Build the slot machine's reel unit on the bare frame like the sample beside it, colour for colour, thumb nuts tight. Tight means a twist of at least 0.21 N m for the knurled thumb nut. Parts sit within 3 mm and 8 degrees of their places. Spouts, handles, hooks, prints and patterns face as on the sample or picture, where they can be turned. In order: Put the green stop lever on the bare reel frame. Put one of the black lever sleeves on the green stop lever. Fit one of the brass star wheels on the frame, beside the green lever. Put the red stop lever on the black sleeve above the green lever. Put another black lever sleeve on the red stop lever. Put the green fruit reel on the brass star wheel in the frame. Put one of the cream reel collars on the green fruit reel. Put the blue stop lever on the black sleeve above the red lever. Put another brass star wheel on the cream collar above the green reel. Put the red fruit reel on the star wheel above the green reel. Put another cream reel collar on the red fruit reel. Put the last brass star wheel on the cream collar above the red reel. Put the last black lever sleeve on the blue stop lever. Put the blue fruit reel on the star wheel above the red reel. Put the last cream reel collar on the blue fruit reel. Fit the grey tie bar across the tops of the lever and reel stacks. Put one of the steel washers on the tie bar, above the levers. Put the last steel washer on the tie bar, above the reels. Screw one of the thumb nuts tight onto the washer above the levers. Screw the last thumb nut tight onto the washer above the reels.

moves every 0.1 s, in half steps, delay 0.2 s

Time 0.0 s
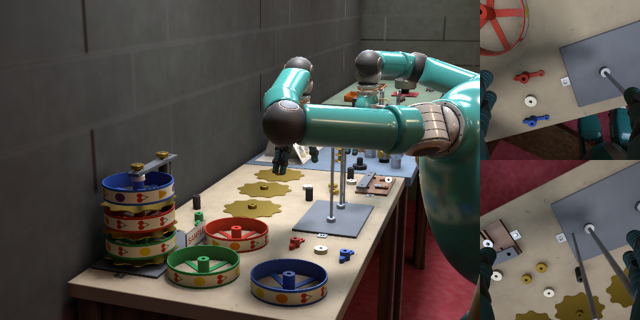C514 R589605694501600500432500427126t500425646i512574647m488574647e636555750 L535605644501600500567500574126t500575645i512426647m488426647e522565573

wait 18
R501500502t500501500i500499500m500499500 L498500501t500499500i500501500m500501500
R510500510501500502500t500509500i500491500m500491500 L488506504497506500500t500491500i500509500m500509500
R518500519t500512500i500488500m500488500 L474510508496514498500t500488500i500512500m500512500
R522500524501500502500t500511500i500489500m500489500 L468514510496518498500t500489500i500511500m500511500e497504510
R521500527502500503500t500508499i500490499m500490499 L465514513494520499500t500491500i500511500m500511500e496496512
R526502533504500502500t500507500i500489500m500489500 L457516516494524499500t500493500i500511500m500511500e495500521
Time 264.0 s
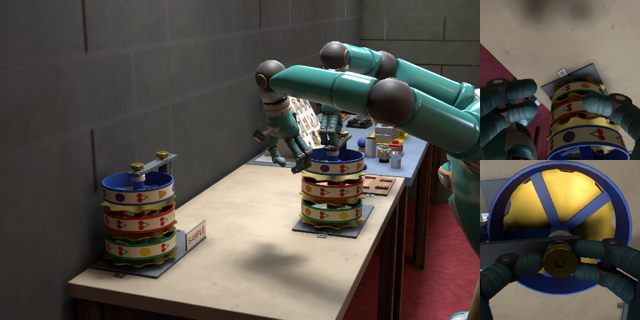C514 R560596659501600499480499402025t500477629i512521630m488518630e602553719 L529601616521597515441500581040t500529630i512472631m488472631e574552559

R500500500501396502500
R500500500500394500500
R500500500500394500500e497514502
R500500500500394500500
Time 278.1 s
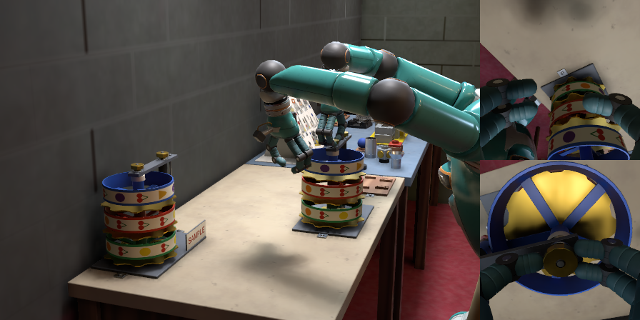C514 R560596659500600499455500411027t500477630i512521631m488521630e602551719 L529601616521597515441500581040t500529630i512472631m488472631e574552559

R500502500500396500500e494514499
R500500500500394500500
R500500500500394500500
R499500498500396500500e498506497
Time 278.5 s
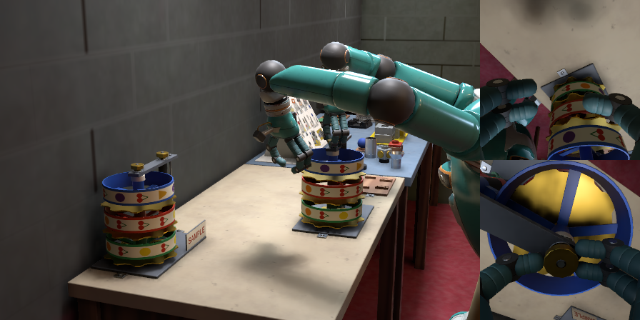C514 R560596659500600499539499408027t500477629i512521631m488521630e601555719 L529602616521597515441500581040t500529630i512472631m488472631e574552559

R499500498500396500500
R500500500500394500500
R500500500500394500500e498508501
R500500500498396501500e502492503
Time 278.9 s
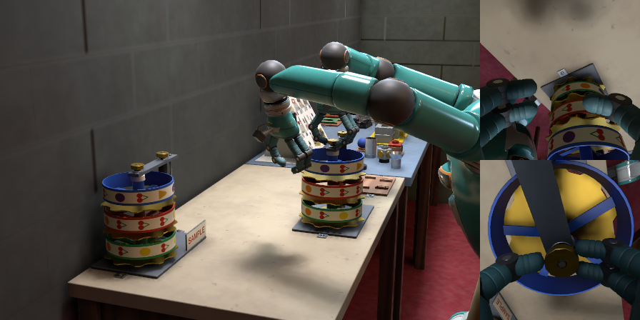C514 R560596659501600500592499462027t500477629i512521631m488522630e600558718 L529601616521597515441500581040t500529630i512472631m488472631e574552559

R500500500498396501500
R500500500501394502500e500502500
R499502498501402502500
R500500500500438500500
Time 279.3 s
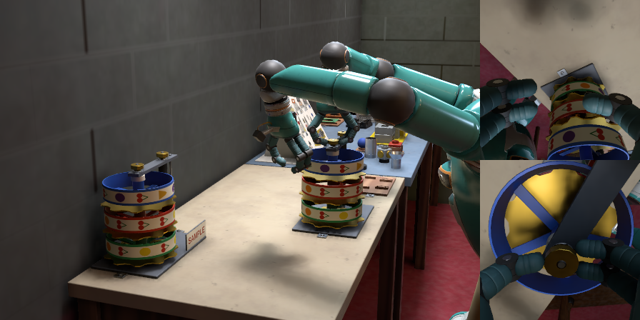C514 R560596659501600499596500528027t500477629i512521631m488522630e600557719 L529601616521597515441500581040t500529630i512472631m488472631e574552559

R500500500
R500498500500496500500
hold
R500500500
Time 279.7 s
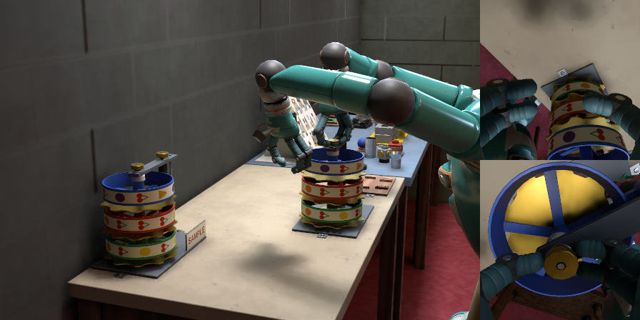C514 R560597659501600499573500569027t500477629i512521631m488522630e600558718 L529601616521597515441500581040t500529630i512472631m488472631e574552559

R500500500500506500500t500505500i500496500m500496500
R500500500500528500500i500495500m500495500
R500500500500554500500t500505500i500495500
R500500500500580500500t500499500i500499500m500499500e504490502
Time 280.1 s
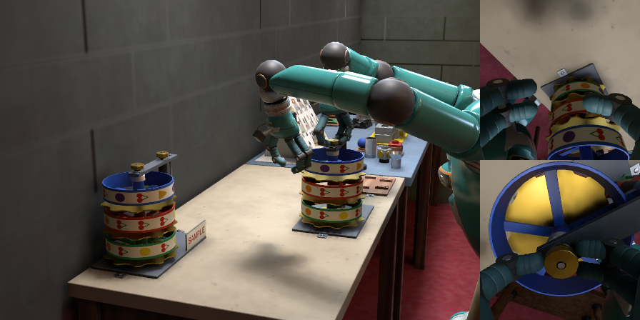C514 R560596659501600499575500566024t500479630i512520631m488521630e600558718 L529601616521597515441500581040t500529630i512472631m488472631e574552559

R498500501500600500500t500502498i500498499m500498499
R498502501500608500500t500505496i500495497m500495497e506484501
R500500500500608500500t500508495i500494496m500493496
R500500500500608500500i500494497
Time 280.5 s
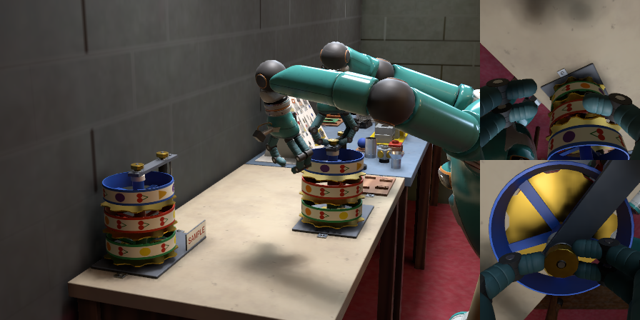C514 R560597659500600500600500510022t500480629i512518631m488520631e601556719 L529601616521597515441500581040t500529630i512472631m488472631e574552559

R500500500500608500500t500508497i500493497m500493497e506486501
R500498500500608500500
R500498500500608500500e507482500
R499498498500610500500t500507497
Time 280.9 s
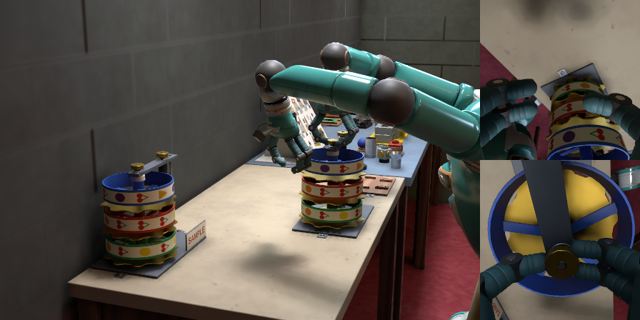C514 R560597659500600500582500443020t500481628i512518630m488519630e601554719 L529601616521597515441500581040t500529630i512472631m488472631e574552559

R499498498500610500500e508482497
R499498498500608500500
R499498498500608500500e509480496
R499498498500608500500
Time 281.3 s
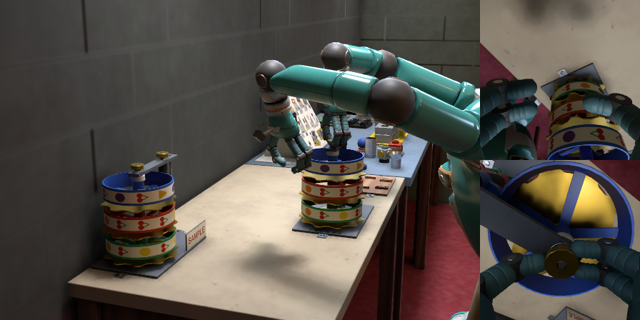C514 R560597659500600500507500400020t500481629i512517630m488518630e603550718 L529601616521597515441500581040t500529630i512472631m488472631e574552559

R497498500500610500500
R497498500500610500500e509482496
R497498500500608500500
R497498500498608501500e513474494
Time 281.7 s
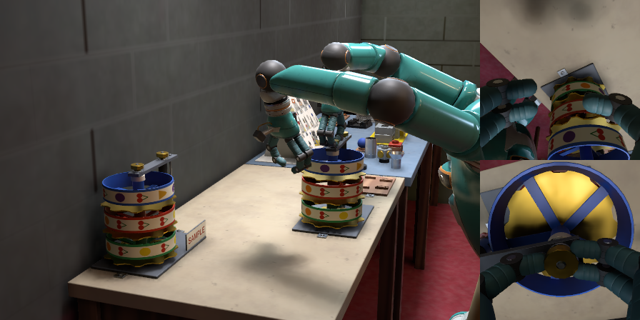C514 R560597659501600500433501426020t500481629i512517630m488518630e605546718 L529601616521597515441500581040t500529630i512472631m488472631e574552559

R497498500498610501500
R498498501500610500500
R498498501500608500500e510480490
R498498501500608500500
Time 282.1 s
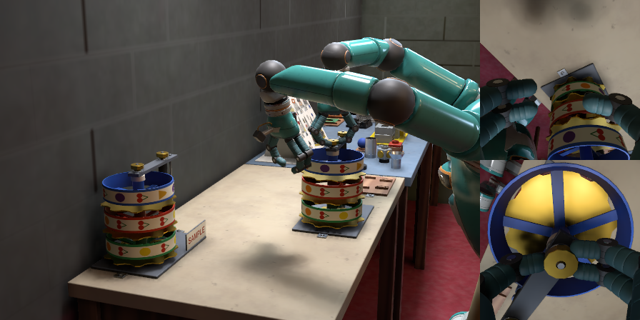C514 R560597659501600499401500487020t500480629i512517630m488518630e607542717 L529601616521597515441500581040t500529630i512472631m488472631e574552559

R498498501500608500500
R498498501500610500500
R498498501500610500500e504492495
R498498501500608500500e498502501
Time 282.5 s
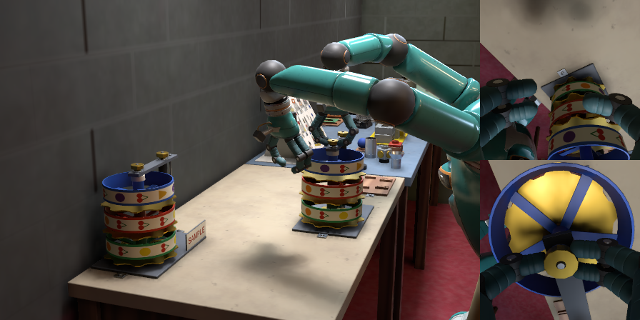C514 R560597659501600499421501562020t500480629i512517630m488518630e609539715 L529601616521597515441500581040t500529630i512472631m488472631e574552559

R498498501500608500500
R498498501500608500500
R498498501503602500500
R500498500502564499500
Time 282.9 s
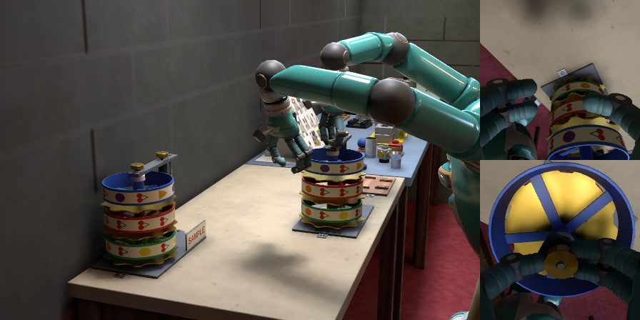C514 R560597659501600499500501600020t500481629i512517630m488518630e610537714 L528601616521597515441500581040t500529630i512472631m488472631e574552559

R500498500500524500500
hold
hold
hold
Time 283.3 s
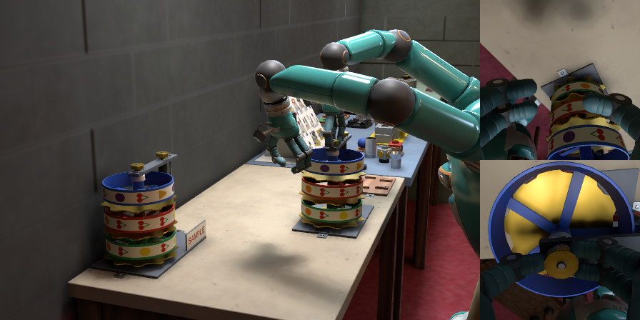C514 R560597659501600499538500593020t500481629i512517630m488518630e610536713 L528601616521597515441500581040t500529630i512472631m488472631e574552559

hold
R500496500
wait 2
R500496500500496500500t500506497i500496498m500495498e505494497
R500496500500486500500t500502499i500498499m500498499
R500496500500452500500t500499500i500501500m500501500
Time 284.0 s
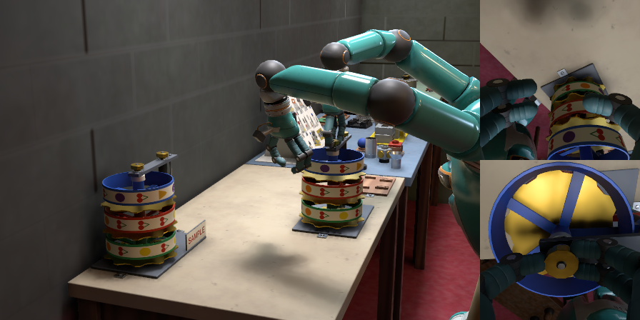C514 R560597659501600499537500593020t500481629i512517630m488518630e611536713 L528601616521597515441500581040t500529630i512472631m488472631e574552559

R500498500500416500500t500498500i500502500m500502500
R500498500500400500500t500497500i500502500m500503500e488518511
R501500502500396500500m500502499
R503500500500394500500m500501499
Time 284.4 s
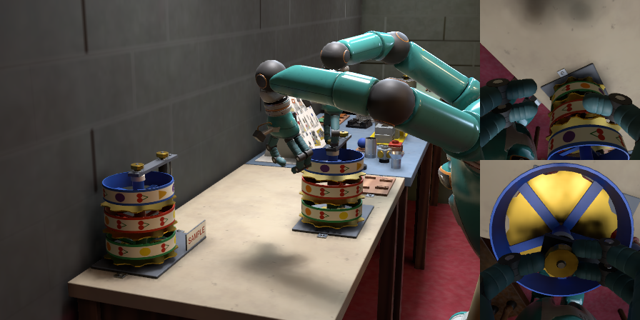C514 R560596659500600499486501599024t500478630i512519631m488521631e609538715 L529601616521597515441500581040t500529630i512472631m488472631e574552559

R501502502502394499500t500500499e490518507
R500502500500396500500
R502500499500396500500i500501499
R501500502500396500500e490518507
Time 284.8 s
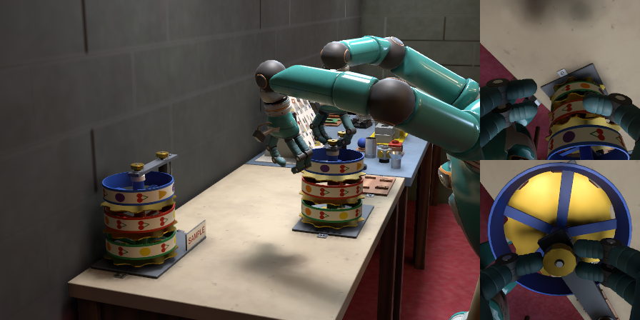C514 R560596659500600500420500560026t500477629i512520631m488522630e606542717 L529601616521597515441500581040t500529630i512472631m488472631e574552559

R498500501500396500500
R498500501500396500500i500501500
R500500500502394499500e493516500
R500502500502394499500
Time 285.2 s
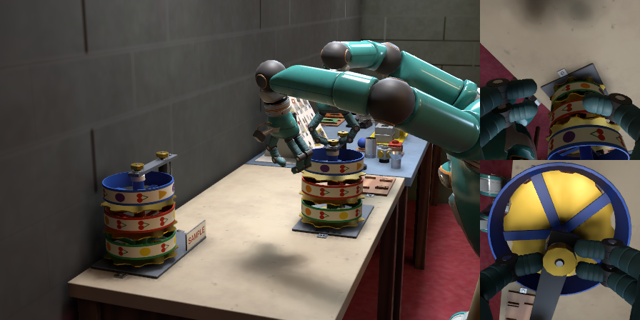C514 R560596659500600499400500497027t500477629i512521630m488522630e605545718 L529601616521597515441500581040t500529630i512472631m488472631e574552559

R500500500500396500500t500501500
R500500500499396498500e494514502
R500500500500394500500
R500500500500394500500
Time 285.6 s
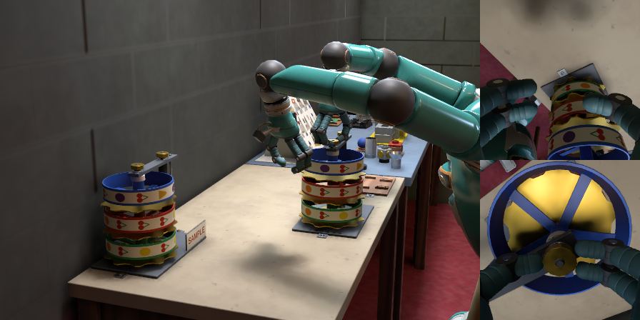C514 R560596659500600500431500428027t500477629i512521630m488522630e603550718 L529601616521597515441500581040t500529630i512472631m488472631e574552559

R498502501500396500500e493516500
R498500501500396500500
R500500500500396500500
R500500500500394500500e495508496
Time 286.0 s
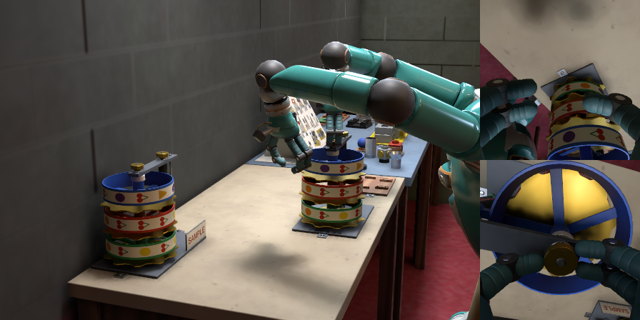C514 R560596659500600500501500400027t500477629i512521630m488522630e602553719 L529601616521597515441500581040t500529630i512472631m488472631e574552559

R499500498500394500500
R499500498500396500500
R500502500500396500500
R500500500500396500500e497508500
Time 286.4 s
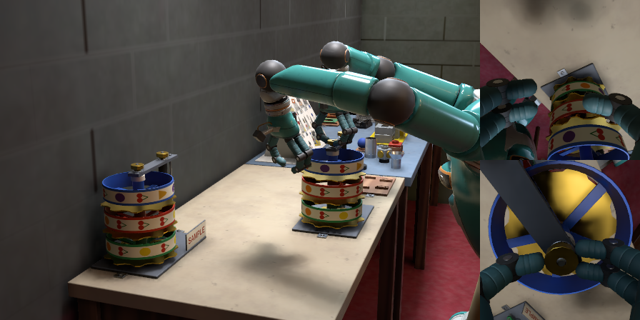C514 R560596659501600500577499437027t500478629i512521630m488522630e600556718 L529601616521597515441500581040t500529630i512472631m488472631e574552559

R500500500500394500500e503494500
R500500500500394500500e506486501
R500500500500396500500
R499498498498396501500
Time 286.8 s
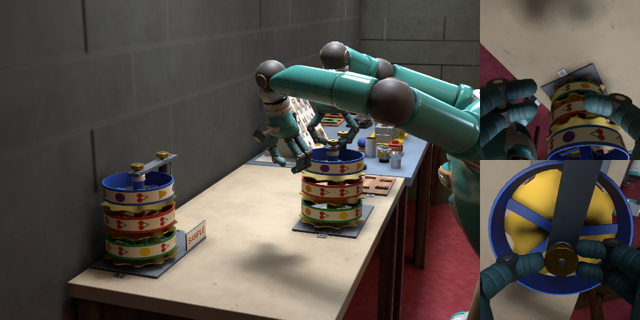C514 R560597659501600500600499509027t500478629i512521630m488522630e600556718 L529602616521597515441500581040t500529630i512472631m488472631e574552559

R500502500498402501500
R500500500500438500500
hold
R500500500500496500500
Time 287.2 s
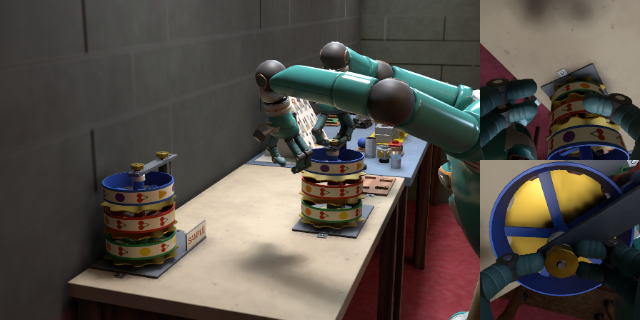C514 R560596659501600499574500567027t500478629i512521630m488522630e600559718 L529601616521597515441500581040t500529630i512472631m488472631e574552559

R500500500
R500500500
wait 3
R500502500
hold
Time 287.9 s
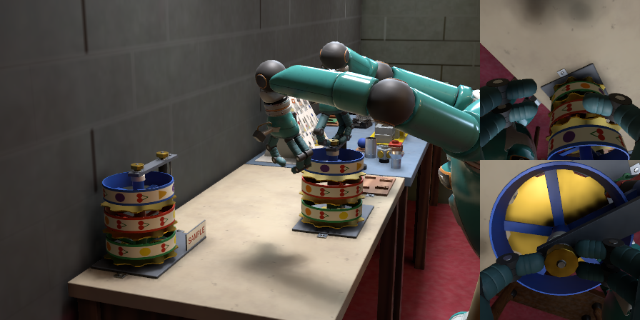C514 R560596659501600499573500569027t500478629i512521630m488522630e600559718 L529601616521597515441500581040t500529630i512472631m488472631e574552559

hold
hold
R500500500500528500500t500505500i500495500m500496500e503490500
R500500500500558500500
R500498500500582500500
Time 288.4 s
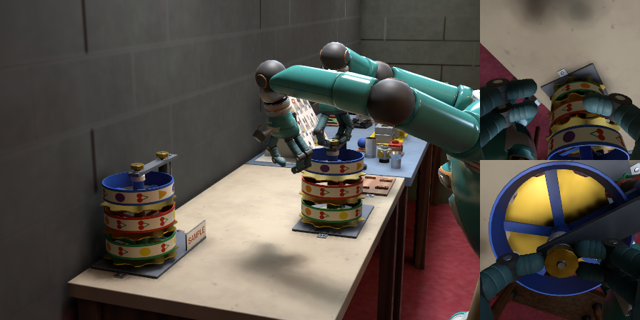C514 R560597659501600499573500569027t500478629i512521630m488522630e599559718 L529601616521597515441500581040t500529630i512472631m488472631e574552559

R500500500500598500500t500501499i500499499m500499500e504490502
R500500500500606500500t500505496i500495497m500496498
R500500500500608500500t500510494i500491495m500492496e506484501
R501500502502608499500
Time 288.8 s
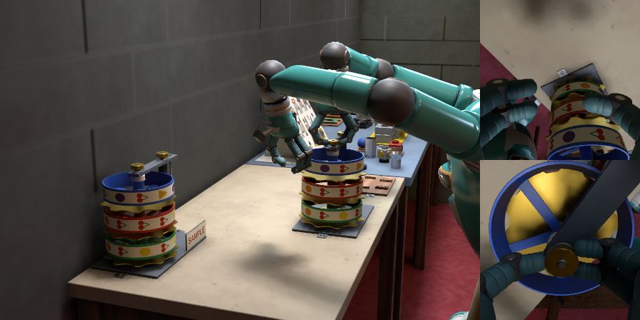C514 R560596659500600499600500510023t500480630i512519631m488519630e600556719 L528601616521597515441500581040t500529630i512472631m488472631e574552559

R500498500500608500500t500508496i500495498m500493497
R499498498500610500500t500508496i500495498m500492496e506484498
R500498497500606500500t500509496i500494498m500491496
R499500498500468500500t500510495i500494497m500490495
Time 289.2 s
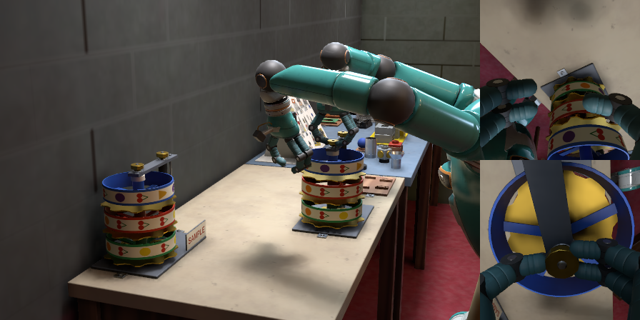C514 R560597660500600500583499444019t500481628i512516629m488519630e601554719 L529601616521597515441500581040t500529630i512472631m488472631e574552559

hold
hold
hold
hold
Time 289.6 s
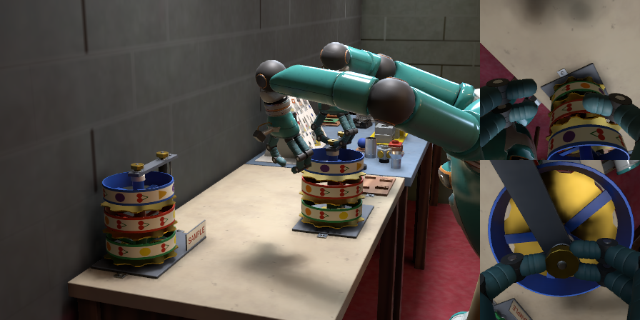C514 R560597659501600500579499438019t500482628i512518630m488518629e601554719 L528601616521597515441500581040t500529630i512472631m488472631e574552559

R501500502500508500500t500512494i500490496m500490496
R502498499500518500500t500514492i500488495m500489495
R502498499500522500500i500488494m500488494
R502498499500522500500
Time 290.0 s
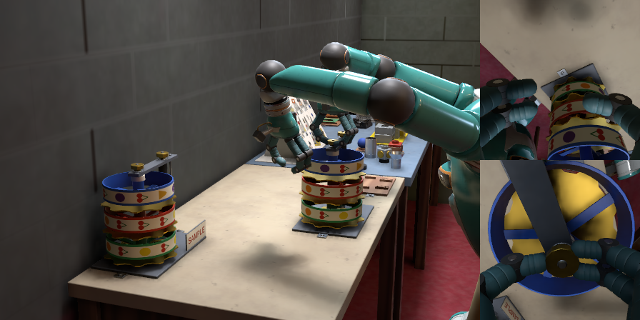C514 R560597659501600500577499436019t500482628i512518630m488518629e601554719 L529601616521597515441500581040t500529630i512472631m488472631e574552559

R502498499500522500500t500511494i500492496m500491495
R500498500500524500500
R500498500500524500500t500513493i500491496m500489495
R500500500500496500500t500513492i500490495m500488494
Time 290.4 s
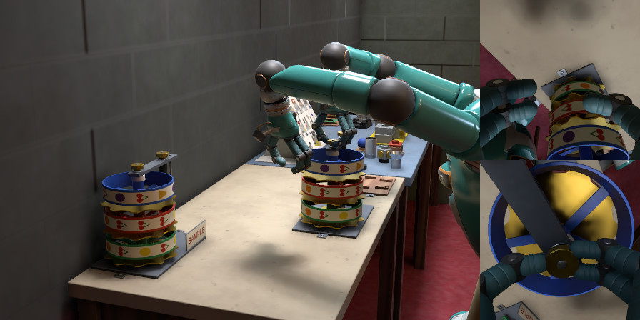C514 R560597660501600500564499423018t500482628i512516629m488518630e601554719 L528601616521597515441500581040t500529630i512472631m488472631e574552559

hold
hold
hold
hold
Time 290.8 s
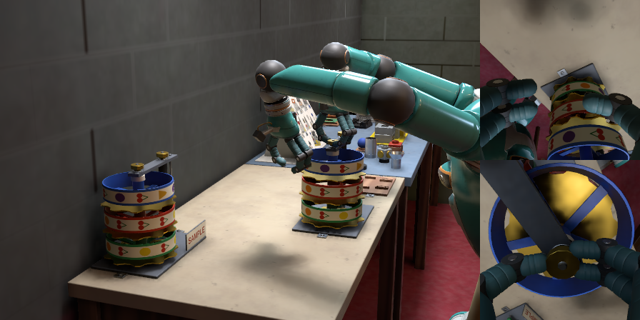C514 R560597660501600500564499423018t500482628i512516629m488519630e601554719 L529601616521597515441500581040t500529630i512472631m488472631e574552559

R499500496500510500500t500514492m500487493
R498500494500520500500
R498500494500524500500
R498500494501524502500
R499500498500494500500
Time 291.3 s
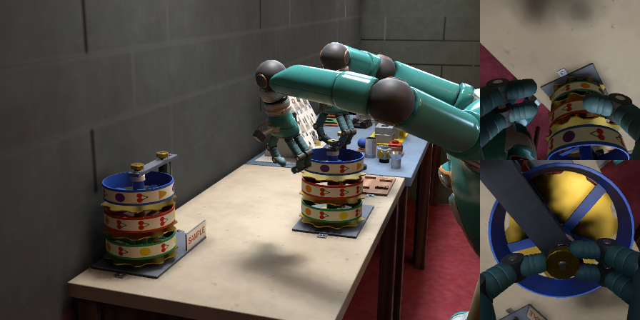C514 R560597660501600500558499418018t500482628i512516629m488519629e601554719 L529601616521597515441500581040t500529630i512472631m488472631e574552559

hold
hold
hold
hold
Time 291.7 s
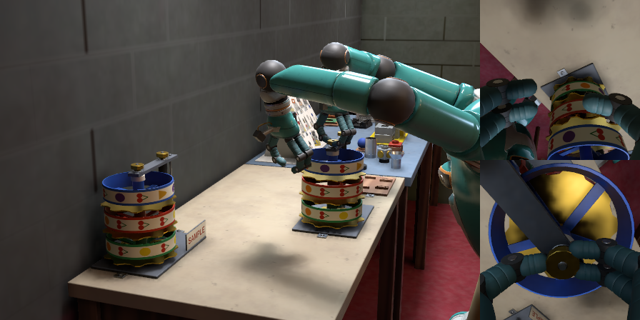C514 R560597660501600500559499419018t500482628i512516629m488519629e601555719 L529601616521597515441500581040t500529630i512472631m488472631e574552559

Rt500509496i500494498m500492497
Rt500502500i500499500m500498500
Rt500499500i500501500m500501500
Rt500498500i500502500m500502500
Rt500497499i500504499m500503499
Rt500494500i500508500m500506500
Rt500485502i500518504m500516506
Rt500484508i500522511m500516512
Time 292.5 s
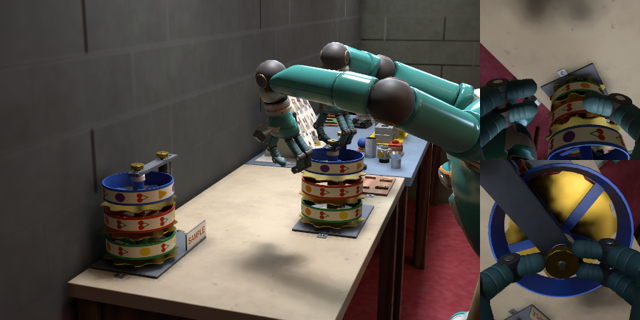C514 R560597660501600500559499419025t500478629i512519629m488522630e601555719 L529601616521597515441500581040t500529630i512472631m488472631e574552559

Rt500485511i500514509m500511509
Rt500491509i500507507m500507506
Ri500502503
hold
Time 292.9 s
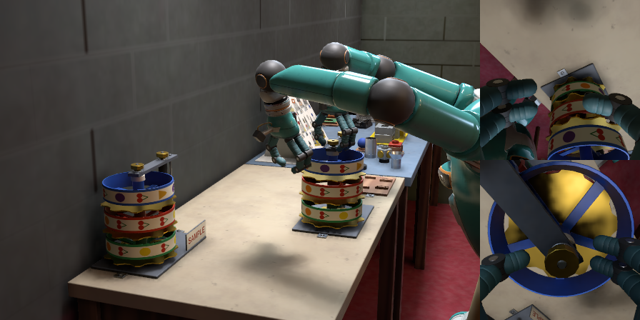C514 R560597659501600500558499419062t500460639i512539639m488538640e601555719 L529601616521597515441500581040t500529630i512472631m488472631e574552559

Rt500499501m500501501
Rt500501500i500500501
Rt500501500
hold
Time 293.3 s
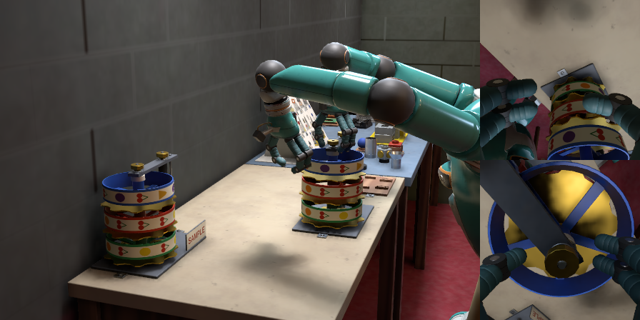C514 R560597659501600500558499419065t500458641i512541641m488540642e601555719 L529601616521597515441500581040t500529630i512472631m488472631e574552559

R501490502
R504468502t500499500
R519446509
R545436522e525456532
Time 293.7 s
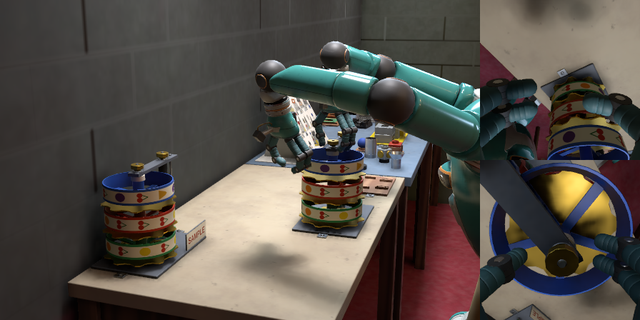C514 R560594660501600500558499419064t500459641i512541642m488541642e601553718 L528601616521597515441500581040t500529630i512472631m488472631e574552559

R569436535e538438551
R579438542e541444559
R582446543e538462561
R584458546e538474564
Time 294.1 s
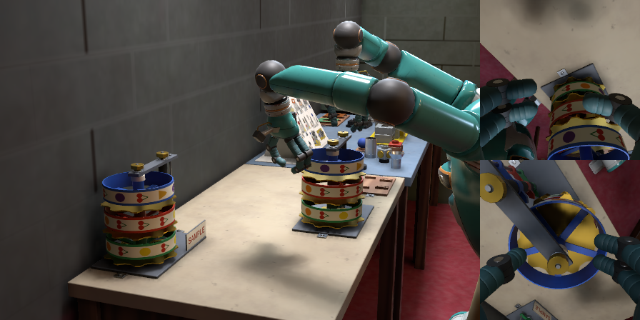C514 R573580666500600500558500419065t500458641i512541642m488541642e608542728 L529601616521597515441500581040t500529630i512472631m488472631e574552559

R587474551e540484570
R589492557e540494574
R581506556e540500570
R563514544
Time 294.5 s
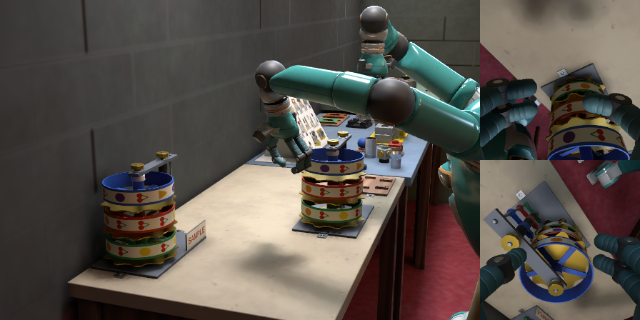C514 R592574677500600500558500419065t500458641i512541642m488541642e617538743 L529601616521597515441500581040t500529630i512472631m488472631e574552559

R541514530
R518508515
R504502502
hold
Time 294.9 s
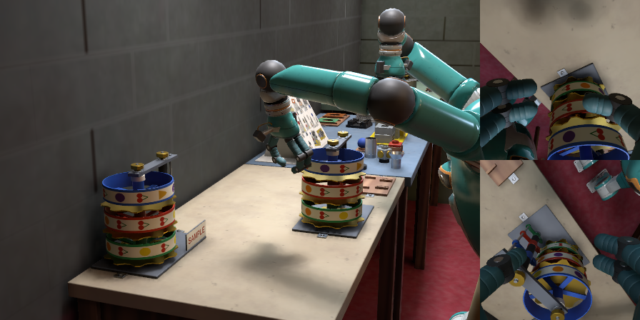C514 R601577684501600500558499419065t500458641i512541642m488541642e622539752 L529601616521597515441500581040t500529630i512472631m488472631e574552559

hold
hold
hold
hold
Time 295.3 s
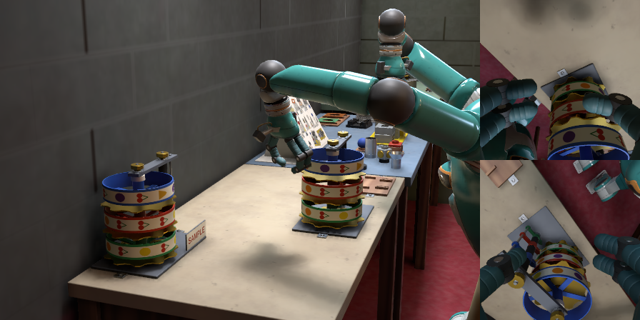C514 R601577684501600500558499419065t500458641i512541642m488541642e622539752 L529601616521597515441500581040t500529630i512472631m488472631e574552559

hold
hold
hold
hold
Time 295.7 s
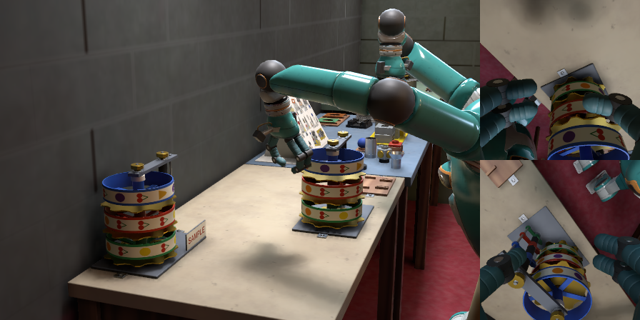C514 R601577684501600500558499419065t500458641i512541642m488541642e622539752 L529601616521597515441500581040t500529630i512472631m488472631e574552559

hold
hold
hold
hold
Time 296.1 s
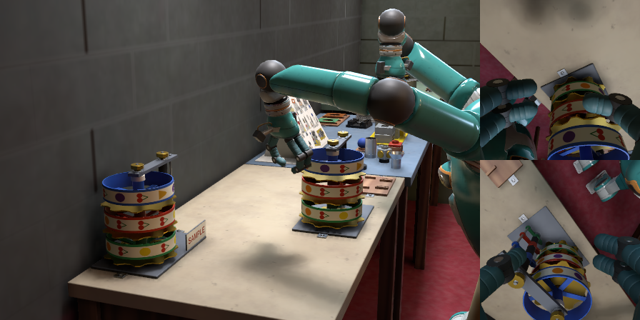C514 R601577684501600500558499419065t500458641i512541642m488541642e622539752 L529601616521597515441500581040t500529630i512472631m488472631e574552559

done
